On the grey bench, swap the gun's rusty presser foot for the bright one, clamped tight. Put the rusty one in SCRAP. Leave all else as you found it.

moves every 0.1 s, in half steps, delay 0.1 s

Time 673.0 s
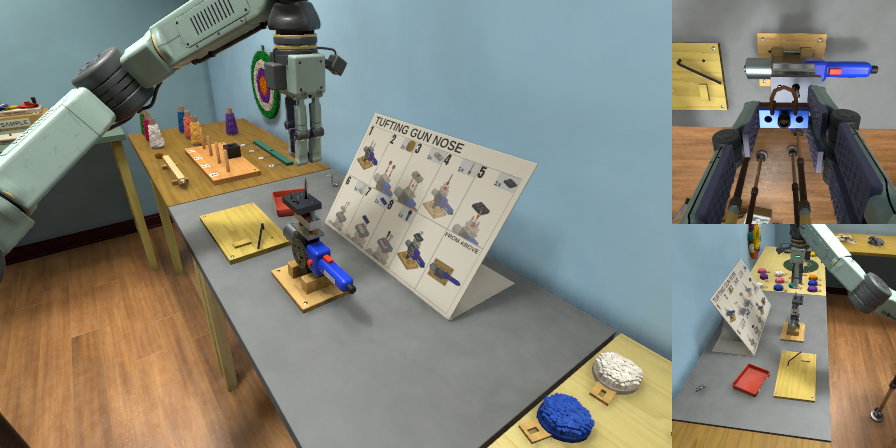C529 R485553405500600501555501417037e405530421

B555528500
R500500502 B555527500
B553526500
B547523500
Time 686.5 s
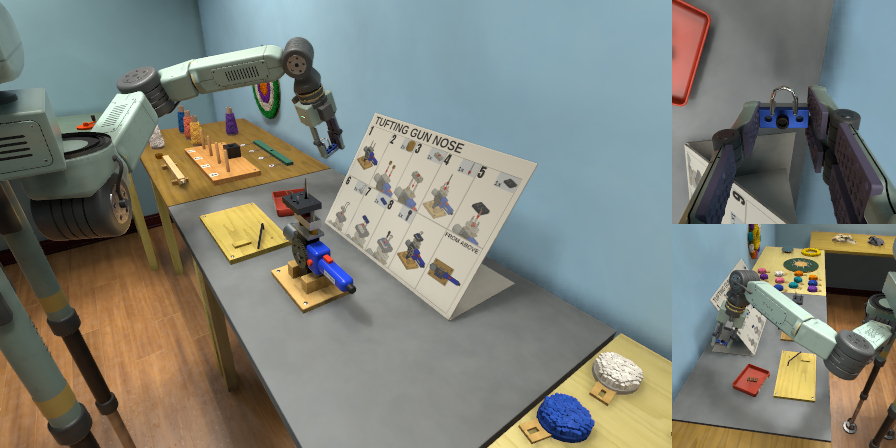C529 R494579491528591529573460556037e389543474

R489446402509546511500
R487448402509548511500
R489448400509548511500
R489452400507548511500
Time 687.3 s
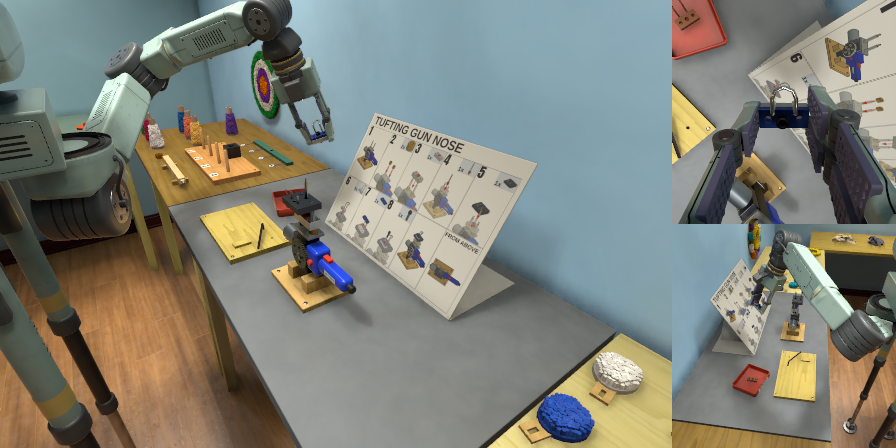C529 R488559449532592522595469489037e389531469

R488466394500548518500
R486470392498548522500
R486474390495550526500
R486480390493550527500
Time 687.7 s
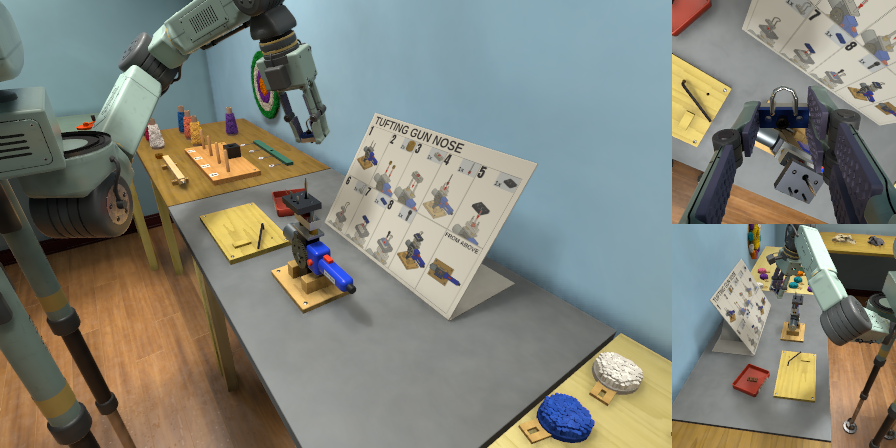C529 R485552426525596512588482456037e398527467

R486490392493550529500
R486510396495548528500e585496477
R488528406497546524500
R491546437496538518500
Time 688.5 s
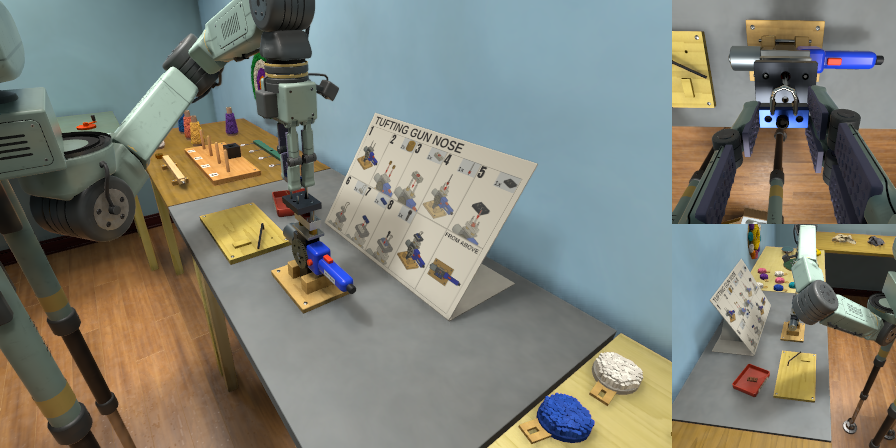C529 R481562397500600500555500417037e424527461

hold
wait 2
R500500500
R500502498
R500506496
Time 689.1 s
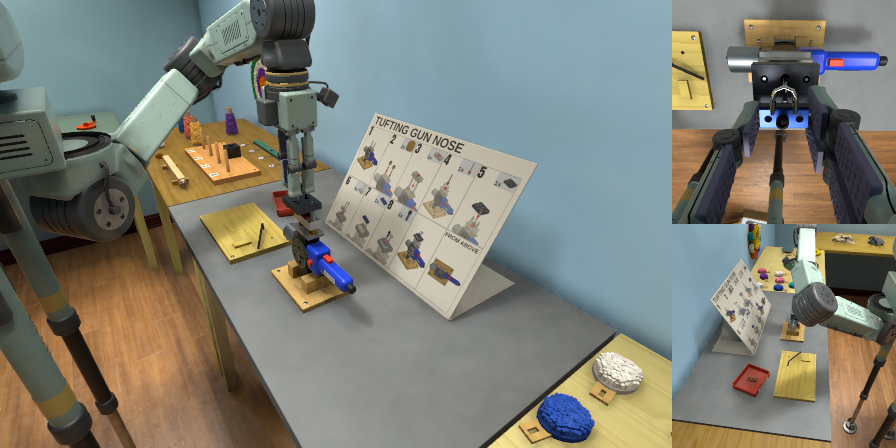C529 R481564397501600500556500417037e424528462

R500510498
R500512500
R500512500
R500510500
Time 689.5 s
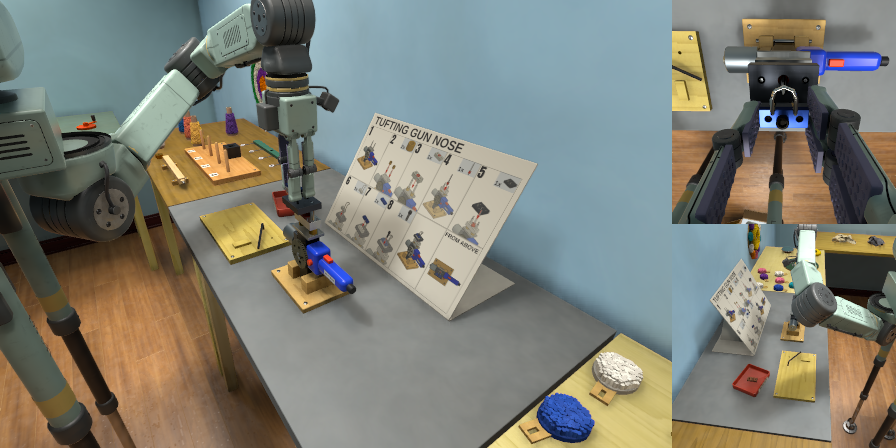C529 R481566396501600500555500417037e424529462

R500506500
hold
hold
R500500500500500500510
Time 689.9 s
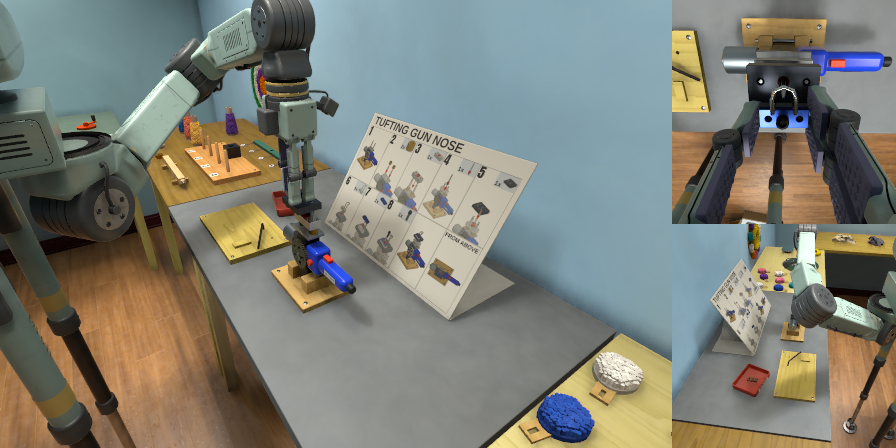C529 R481567396501600500556500417037e424529462

hold
hold
hold
R500498500
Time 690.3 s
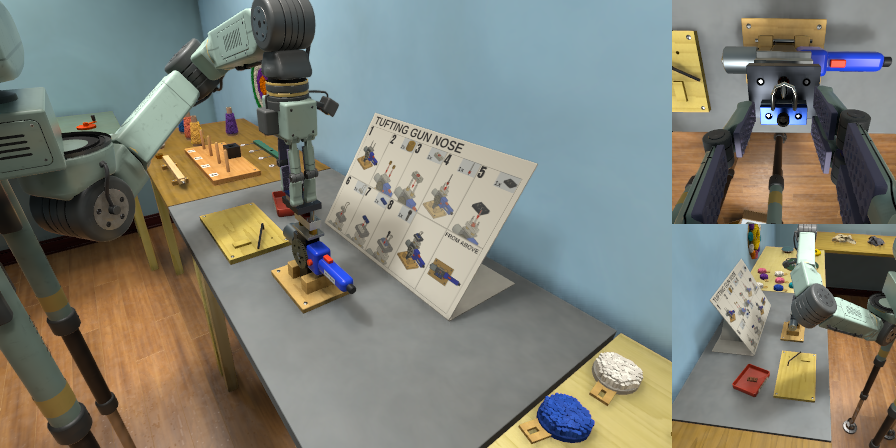C529 R481567396501600500556500417047e424529462

R500494500
R500488500
R500486500
R500488500
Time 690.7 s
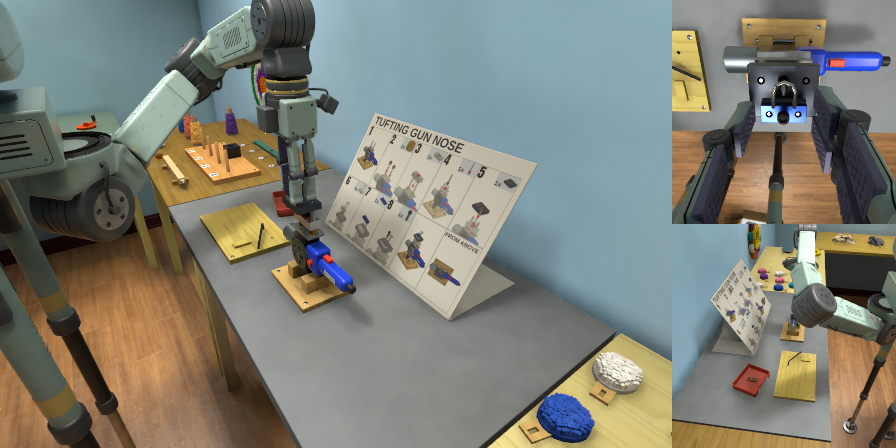C529 R481566396501600500556500417047e424529462

R500492500
hold
hold
R500498500500500500477
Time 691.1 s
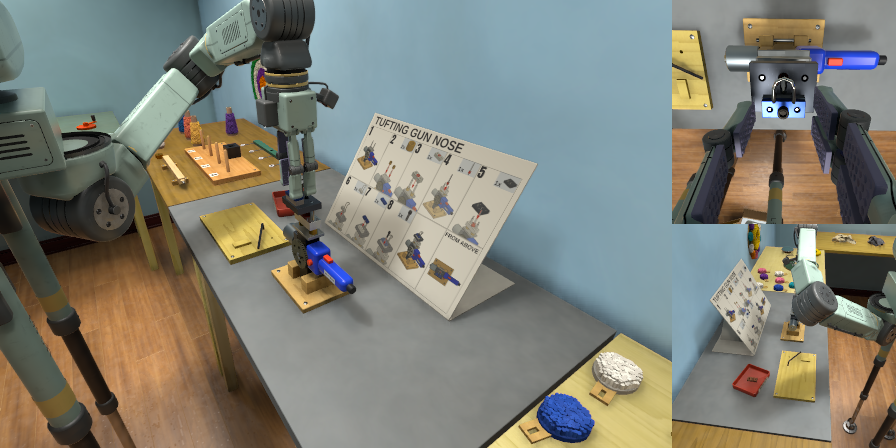C529 R481564396501600500556500417047e424528462

R500488500
R500472500500496496500
R500446504501488488500
R497424510502480480500e465470492
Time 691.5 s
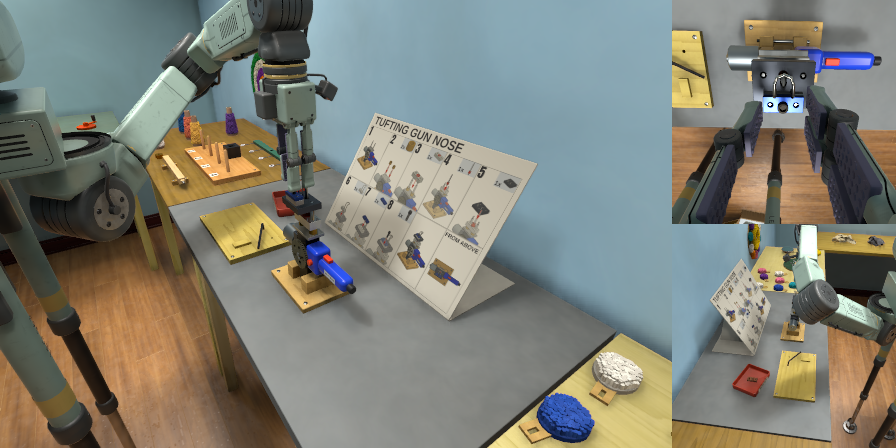C529 R481560396503600501557499418031e423526461

R485416524503476476500e450474498
R473428543502472478500
R463472564500472486500
R455520573499472492500
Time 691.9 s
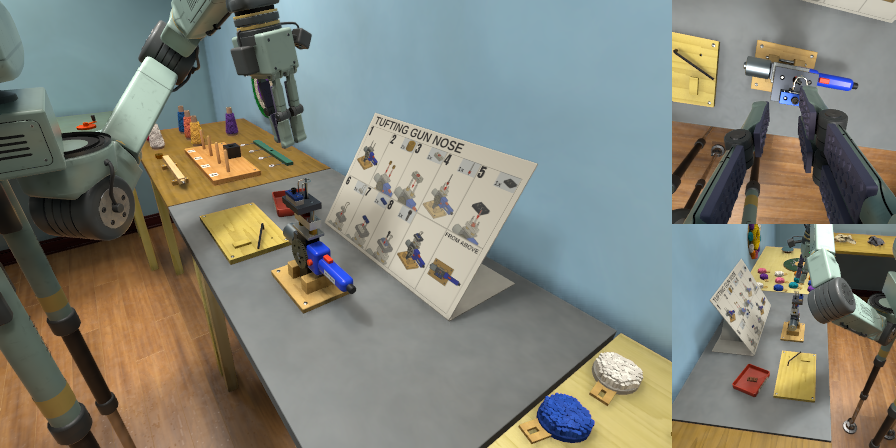C529 R477544403518598504571490430024e412521461

R457554574500472498500
R458570568500470502500
R463574558500472502500e439550527
R463580556500472502500
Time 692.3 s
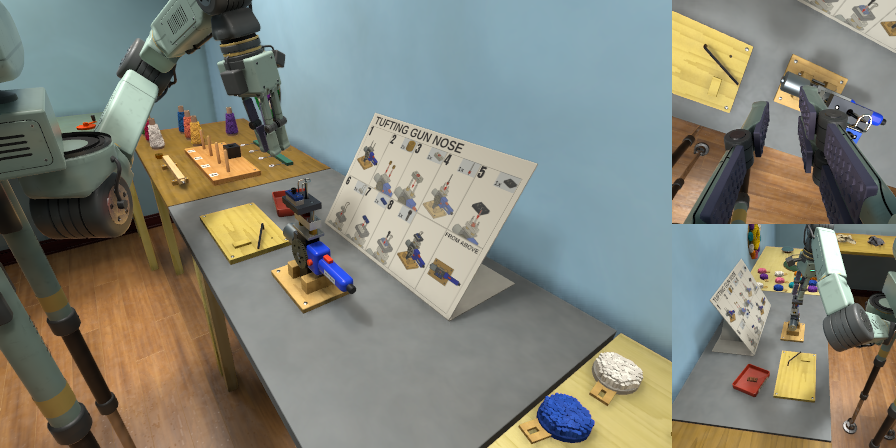C529 R468556418519598507584488447024e395529468

R466584554498472502500
R466586551498472504500
R469584547499472506500
R471590547499470506500
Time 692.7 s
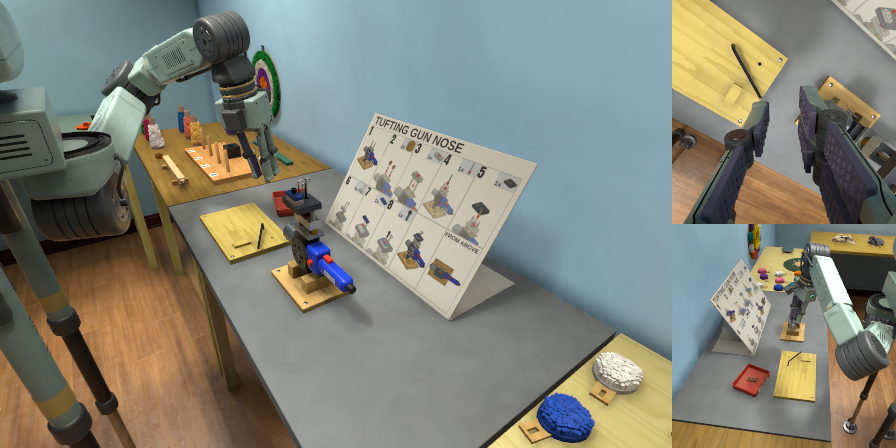C529 R461574430515598510593489466024e382540472

R473590543499472508500e461540504
R473592541499472510500e470536503
R476588534501472512500e482524502
R481582526501476512500e492518503
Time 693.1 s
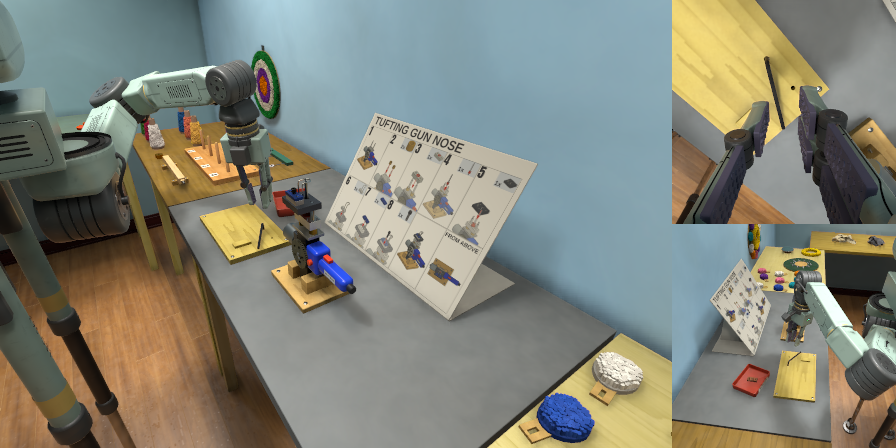C529 R455594439506599511599495486024e372549473

R490560515501484508500e498514504
R495538508502492504500
R500516502502496500500
R500504500
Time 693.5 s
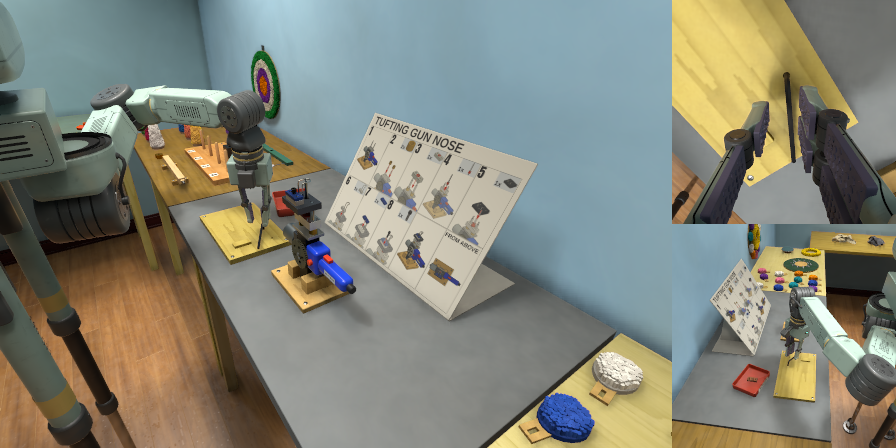C529 R453606442500599512600501497024e371552474

hold
hold
R502504498502498500493
R504510498504494500500
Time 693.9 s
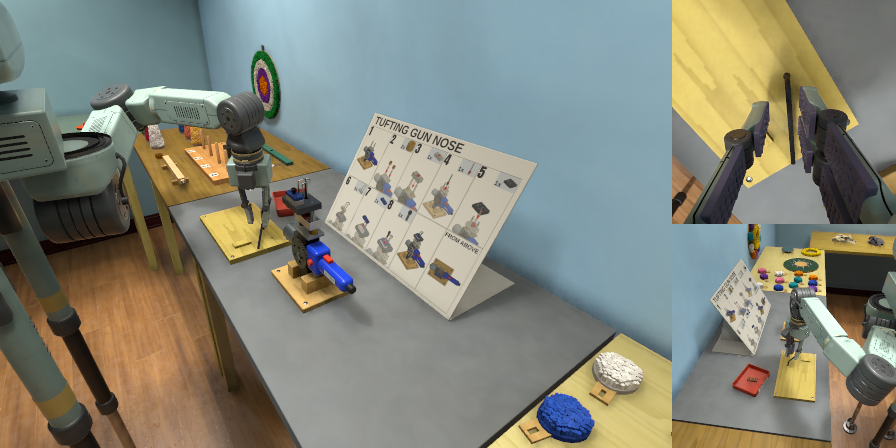C529 R453606442500599512600500498024e371552473

R504518500506490501500
R504522500506486501500
R504524500506490501500
R502520502
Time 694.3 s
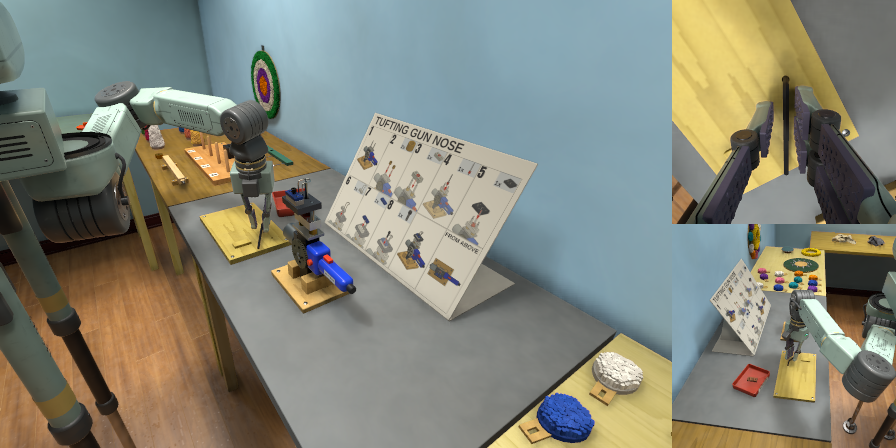C529 R454610442499599516600500506017e374551474

R500512502500500500500
hold
hold
R500500500500500500483
hold
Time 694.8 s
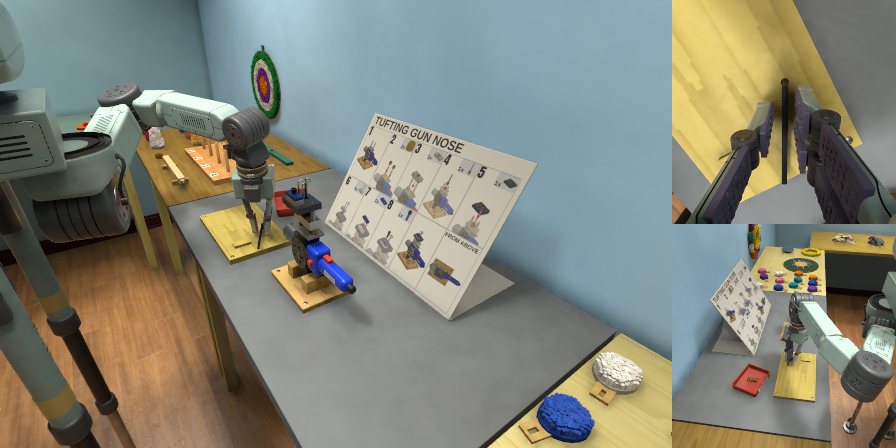C529 R454612442498599517600501506017e375551474

hold
hold
hold
hold
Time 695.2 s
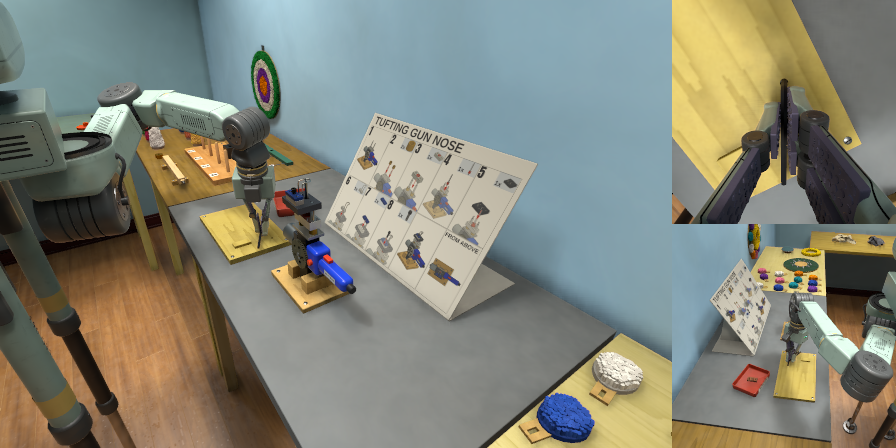C529 R454612442498599517600501506004e375551474

hold
hold
hold
hold
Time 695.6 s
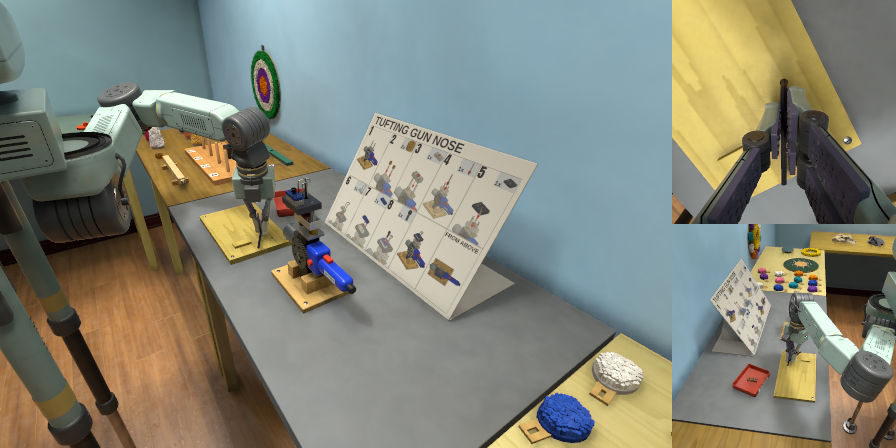C529 R454612442499599517600500506003e375551474

R498486498
R499472494
R504452484497500494500
R509436477493502487500
